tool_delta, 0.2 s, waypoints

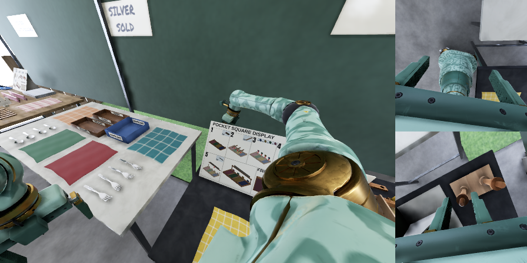R 162 447 661, -19 97 16, 63 0 78, 36. L -325 376 115, 0 100 0, 64 0 77, 110. Base. Head -50 35. Camera 1408, 0 57 82, 100 0 0

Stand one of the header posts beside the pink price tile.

R498499508500500500500 L500500500 B500500500 E502500
